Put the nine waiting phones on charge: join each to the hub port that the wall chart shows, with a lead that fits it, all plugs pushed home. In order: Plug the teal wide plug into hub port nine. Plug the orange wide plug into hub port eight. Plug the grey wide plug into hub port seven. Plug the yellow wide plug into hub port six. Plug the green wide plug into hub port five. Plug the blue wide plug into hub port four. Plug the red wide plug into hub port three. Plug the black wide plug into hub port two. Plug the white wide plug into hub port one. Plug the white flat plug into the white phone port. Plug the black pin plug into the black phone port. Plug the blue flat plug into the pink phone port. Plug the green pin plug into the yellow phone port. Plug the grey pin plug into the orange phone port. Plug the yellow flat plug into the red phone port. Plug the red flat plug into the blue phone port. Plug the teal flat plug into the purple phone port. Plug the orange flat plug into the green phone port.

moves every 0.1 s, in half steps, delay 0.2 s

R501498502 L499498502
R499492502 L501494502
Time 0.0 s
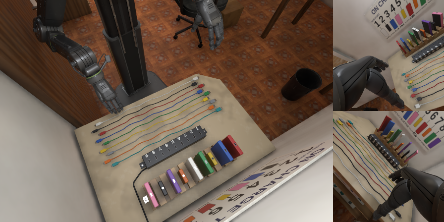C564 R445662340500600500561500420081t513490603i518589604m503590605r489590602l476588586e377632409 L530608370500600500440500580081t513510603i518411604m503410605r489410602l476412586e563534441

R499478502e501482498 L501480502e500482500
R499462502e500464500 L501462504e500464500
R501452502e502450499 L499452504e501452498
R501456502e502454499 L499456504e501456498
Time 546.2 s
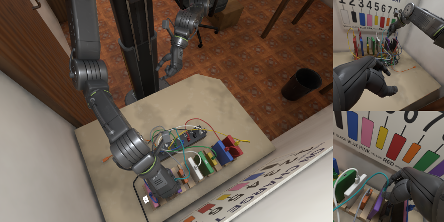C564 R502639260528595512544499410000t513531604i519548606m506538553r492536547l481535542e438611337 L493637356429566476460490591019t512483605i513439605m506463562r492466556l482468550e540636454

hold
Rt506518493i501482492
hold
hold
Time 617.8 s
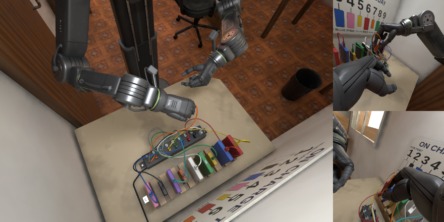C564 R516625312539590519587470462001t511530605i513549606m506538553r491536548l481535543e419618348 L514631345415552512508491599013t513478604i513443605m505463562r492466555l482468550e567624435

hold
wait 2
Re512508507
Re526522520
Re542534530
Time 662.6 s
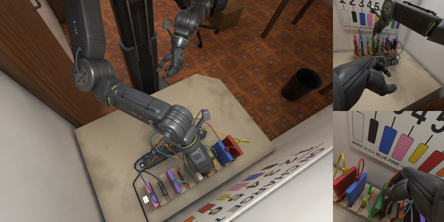C564 R528640275528595513542500409000t515537602i512554607m506538552r492536547l482535543e444607333 L493637356429566476460490591012t512478605i513443605m505464562r491466556l482467550e541635453

Rt500516492i506467486
R502504501t500514494i506470488
R502504499t500513495i505473490
Rt499512495i504475490
Rt499512495i504477491
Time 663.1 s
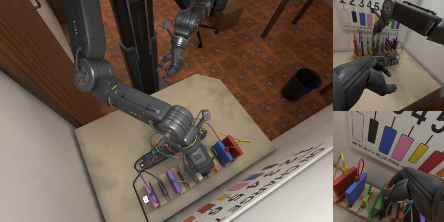C564 R528640275528595513542500409000t515535603i512553607m506538552r492536547l482535543e444607333 L493637356429566476460490591012t512478605i513443605m505464562r491466556l482467550e541635453

Ri504478492
Rt499513495
Rt500513496i503480493
hold
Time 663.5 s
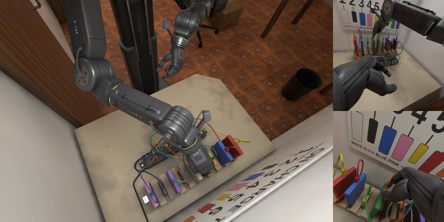C564 R529640274528595513542500409000t514532604i513551607m506538552r492536547l482535543e445607333 L493637356429566476460490591012t512478605i513443605m505464562r491466556l482467550e541635453

Ri503481493
Rt500513495
hold
hold
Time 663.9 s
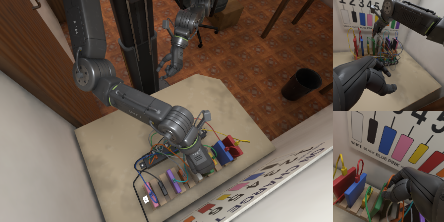C564 R529640274528595513542500409000t514531605i514550607m506538552r492536547l482535543e445607333 L493637356429566476460490591012t512478605i513443605m505464562r491466556l482467550e541635453

Rt502522491i505475489m500500501
Rt503531484i507466481
R499508502t504532483i508465479
Rt504532483
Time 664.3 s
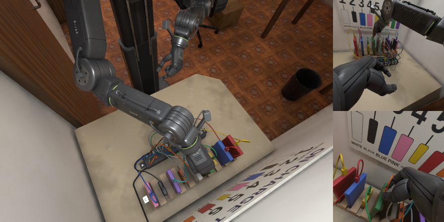C564 R529640274528595513542500409001t513530605i513549607m506538552r492536547l482535543e445607333 L493637356429566476460490591012t512478605i513443605m505464562r491466556l482467550e541635453

R499510504
hold
R499512504
hold
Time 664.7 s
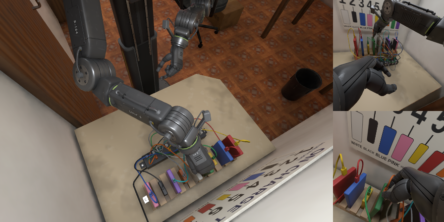C564 R529640274528595513542500409000t513531604i513549607m506538553r492536547l482535543e445607333 L493637356429566476460490591012t512478605i513443605m505464562r491466556l482467550e541635453

R499512502
hold
hold
R501512504t504532482i508464478
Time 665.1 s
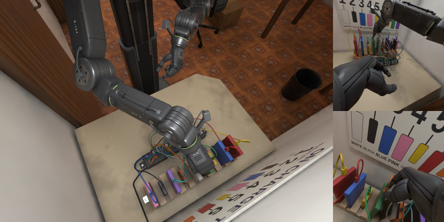C564 R529640274528595513542500409000t513531604i513549607m506538553r492536547l482535543e445607333 L493637356429566476460490591012t512478605i513443605m505464562r491466556l482467550e542635453

R501514504t504533482
Ri508463478
R499516504
hold
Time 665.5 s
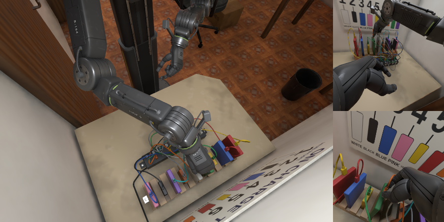C564 R529641274528595513542500409000t514531604i513549607m506538553r492536547l482535543e445607333 L493637356429566476460490591012t512478605i513443605m505464562r491466556l482467550e542635453

hold
R499516502
hold
hold
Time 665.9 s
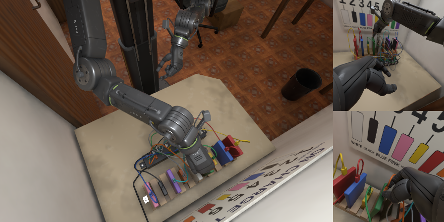C564 R529641274529595513542499409000t514532604i513549607m506538553r492536547l482535543e445607333 L493637356429566476460490591012t512478605i513443605m505464562r491466556l482467550e542635453

hold
R499516504t504534480i509461475
hold
R498516507
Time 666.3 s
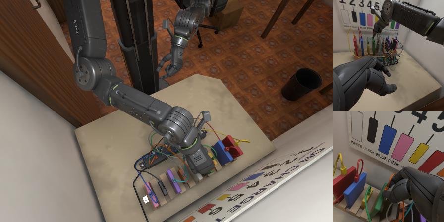C564 R529641274529595513542499409000t514532604i513550607m506538553r492536547l482535543e445607333 L493637356429566476460490591012t512478605i513443605m505464562r491466556l482467550e542635453

R498518507
hold
hold
R499518504
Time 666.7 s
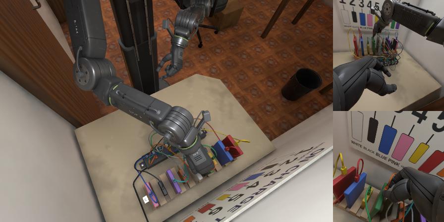C564 R529641274529595512542499409000t515533604i513551607m506538553r492536547l482535543e445607333 L493637356429566476460490591012t512478605i513443605m505464562r491466556l482467550e542635453

Ri509458474m500500499
hold
hold
hold
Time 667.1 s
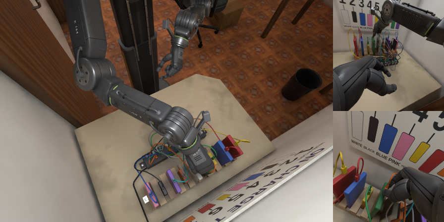C564 R529642274529595512542499409000t515535603i513552607m506538553r492536547l482535543e445607334 L493637356429566476460490591012t512478605i513443605m505464562r491466556l482467550e542635453

R499512504t502526486i508462479
R499510504t501522489i507465483
R499508502t501519491i506468486
Rt500518492i505471487
R499508502t500516493i505472489
